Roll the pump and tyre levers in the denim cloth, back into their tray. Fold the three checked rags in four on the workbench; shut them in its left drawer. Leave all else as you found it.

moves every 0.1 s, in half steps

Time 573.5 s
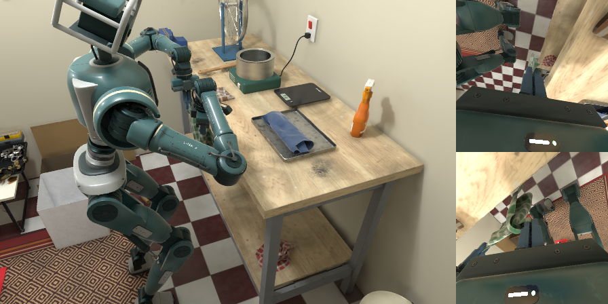C538 R473683515490596526495525403003e498660435 L456682560507598480594500534002e410635632

R504488507496534507500 L503486511
R504488507494534508500 L503488511
R506488506494534508500e508482509 L501488510
R506488506496534507500e513470502 L503486511
R506488506496536507500e510476504 L503486511
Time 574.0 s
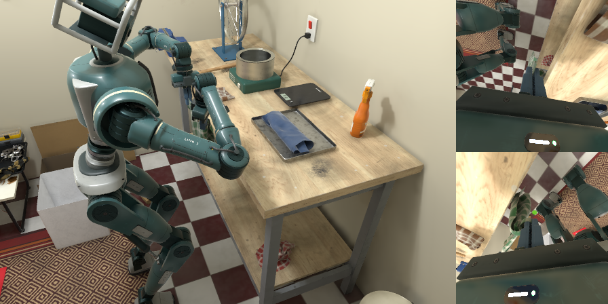C538 R473680518491596526464521409003e500656438 L456679562507598480594500534002e408634633

R506488506496534510500 L503488511
R506488506496534510500 L503488511
R506488506494534508500 L503488511501500501500
R506488506496534507500 L503488511
R506488506496536507500 L501488510
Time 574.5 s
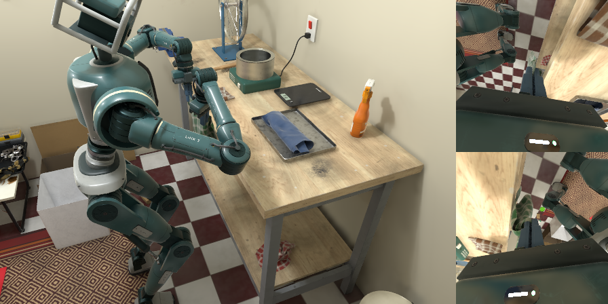C538 R473676520490596526436514424003e501654441 L457676564507598480594500534002e407633633

R506490503494536508500 L501488510
R506490503494532508500 L501488513
R506490503494528506500 L501490513
R506494500496522504500 L501492510
R507496499496516501500 L500494508
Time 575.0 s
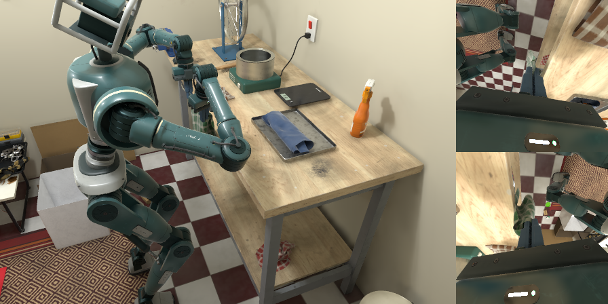C538 R473674522490596527420508440003e502654443 L457674565507598480594500534002e406632634

R507498496496510501500
hold
hold
hold
hold
hold
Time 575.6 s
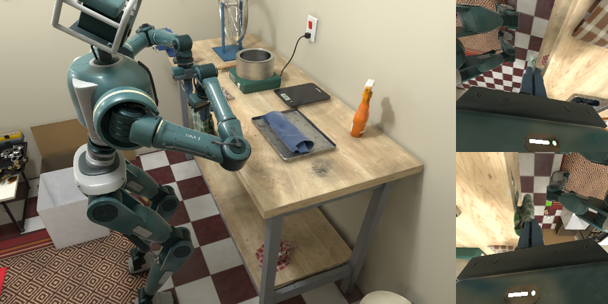C538 R473674522490596526418507443003e502653444 L457674566507598480594500534002e406632634

hold
hold
R510498493 L506498506
R517496492 L513496505
R529494489496504498500 L521492502
R538492485496506498500e505474476 L530490499
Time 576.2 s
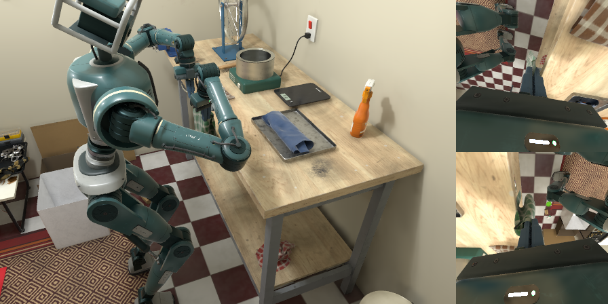C538 R476673522490596526418507443003e502653443 L460673565507598480594500534002e408631633

R544488483496506498500e506464469 L537488498
R547488483496506498500e503472475 L541488499
R550490485496508501500 L542490501
R553494488496508501500 L542494504
R551498493494510500500 L542498509
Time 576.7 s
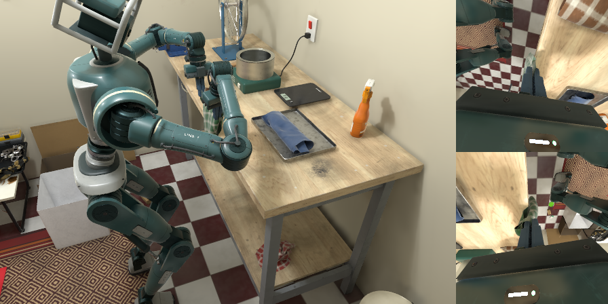C538 R486670520490596526416506446003e502648437 L470670563507598480594500534002e418631630

R547504497494512500500 L539504515e519496490
R542508501494514500500 L534508518e513498493
R541512502496516501500 L531510520e509502497
R538516505496516501500 L528514523e506504497
R535518508496516501500 L526518527
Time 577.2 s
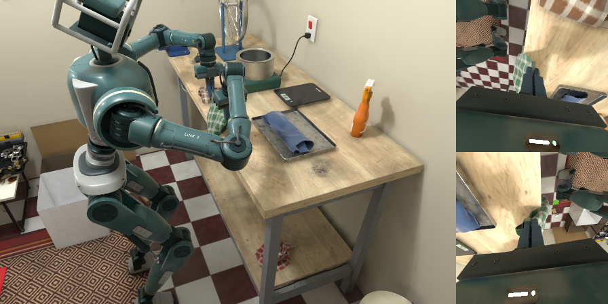C538 R497673522490596526411503455003e502648438 L481673566507598480594500534002e422631628

R534520509494516500500 L525518529503498500500
R534520509494516500500 L522518529
R532520511494516500500 L519520529
R529520511494514500500 L518518530
R528518509 L516518531
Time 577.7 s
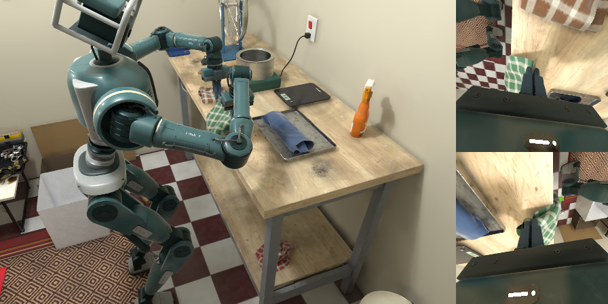C538 R503678528490596526407500464003e503650442 L487678571508598480594500535002e423633627

R525518506 L514516529
R525518506 L514516529
R525518506 L512516530
R524518508 L509516530
R523518506 L511516531
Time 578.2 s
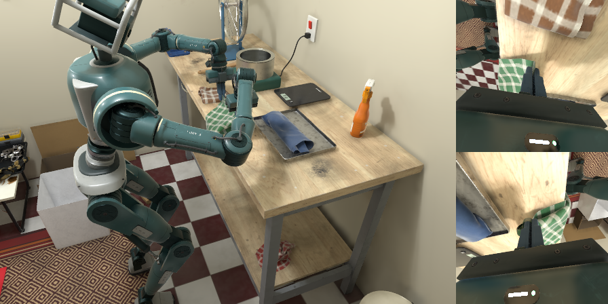C538 R507682533490596526407500465003e503651447 L491682576508598480594500534002e423635627

R523518506 L511516531
R523518506 L509516530
R522518509 L508516531
R522518509 L509516533
R523520506 L509516533
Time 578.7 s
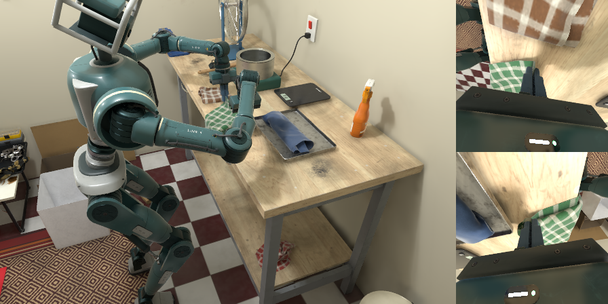C538 R510686538490596526407500464003e503652451 L494686581508598480594500534002e423637627

R523520506 L511518531
R523518506 L508516531
R521516505 L506514530
R518512499 L505510526
R516508493 L502506520
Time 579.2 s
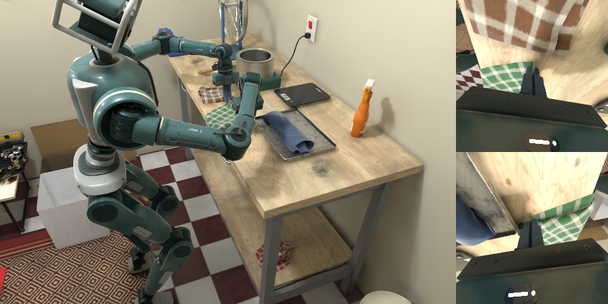C538 R513690542490596526407500464003e502653456 L497690585508598480594500534002e424639626

hold
R512504489
hold
hold
R512502489
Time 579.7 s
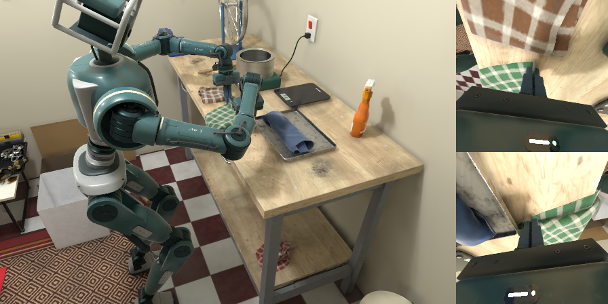C538 R513690542490596527407501464003e502653456 L497690585508598480594500534002e424639626

hold
hold
hold
hold
hold
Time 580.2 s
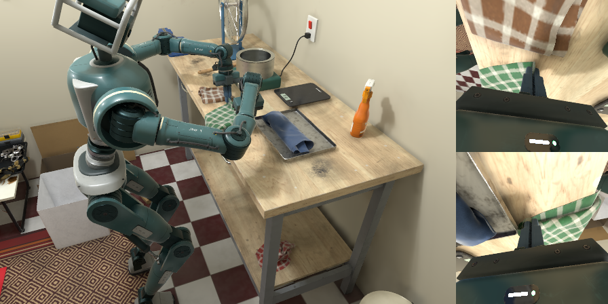C538 R513690542490596527407501464003e502653456 L497690585508598480594500534002e424639626

hold
hold
hold
hold
R512502489496504498526
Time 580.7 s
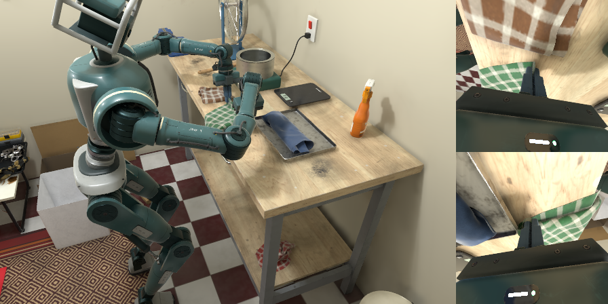C538 R513690542490596527407501464003e502653456 L497690586508598480594500534002e424639626

hold
hold
hold
R513504488
hold
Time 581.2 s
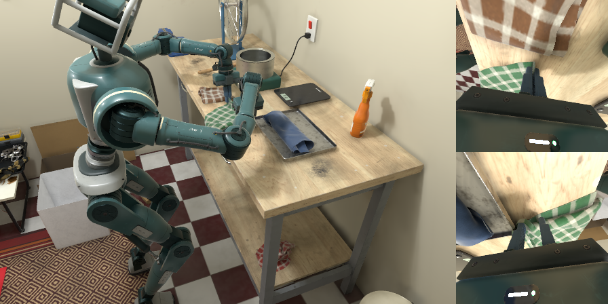C538 R513690543490596527407500464028e502653456 L498690585508598480594500534002e424639626

hold
hold
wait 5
R513502488
R514496486
R514490486
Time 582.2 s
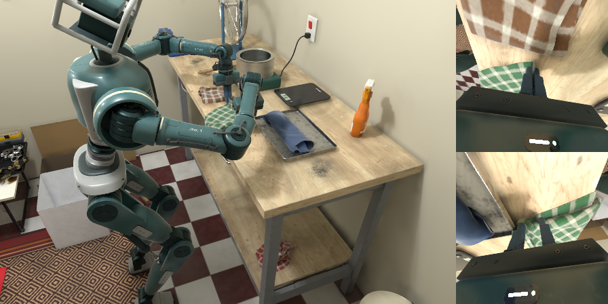C538 R513689542490596527407500464028e502653456 L498690585508598480594499534002e424639626

R513480485
R513470485
R514466483
R514468483
R516474485
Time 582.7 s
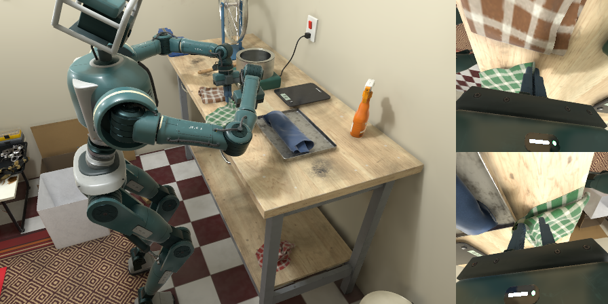C538 R513682542490596527407500463028e503649456 L498690585508598479594499534002e424639626

R516482485
hold
R514496486494508497500
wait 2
R513498488
R513498490493506496500
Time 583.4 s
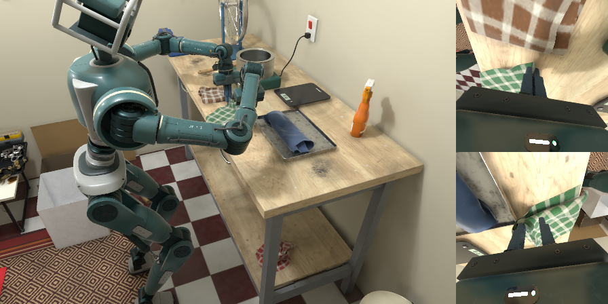C538 R513680542489596527407500464028e503648456 L498690585508597479594499534002e424639626

R510502496490506496500
R504504502489506494500
R500506506489506494500
R498506510489506494500
R495506513489504494500
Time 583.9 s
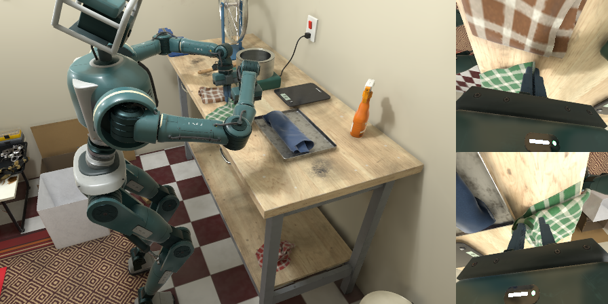C538 R512682544492597521406500465028e503647462 L497690586508598480594500535002e424639627

R494506514489502494500
R493506515490502496500
R490506515493502498500
R491506511494500500500
R496502507496500498500
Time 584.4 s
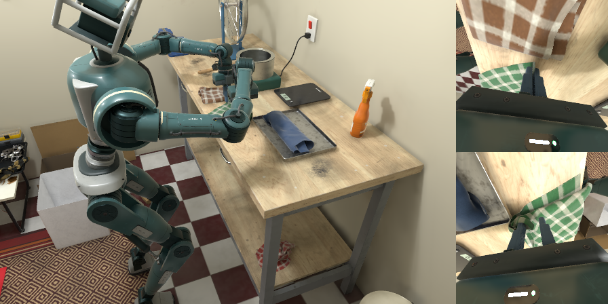C538 R509684548495599512406500466029e502645468 L497690587507598481594500535002e424638627

R498500504
hold
hold
R500500497501496499500
R502502493501490499500
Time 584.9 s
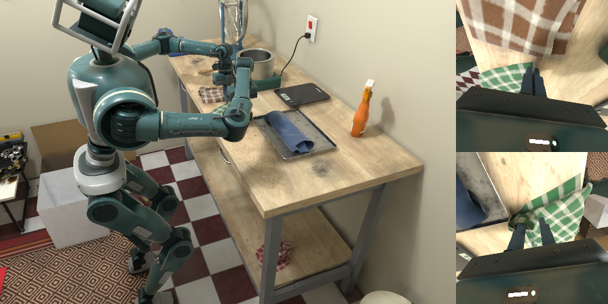C538 R509684548496599512406501465029e502645469 L497690587507598481594500535002e424638627

R505504487501482499500
R506506483503474497500
R505506482504468499500
R505504482504468499500
R503504486504466496500
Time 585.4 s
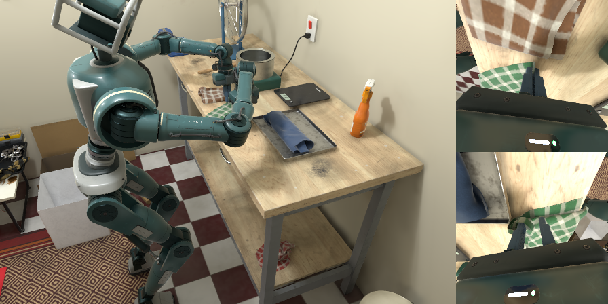C538 R510685544495599514418504444029e503646464 L497690587507598481594500535002e424639627

R503504489504466496500
R503502492504466496500
R504502493506466494500
R504502493506466494500
R504502493504466496500
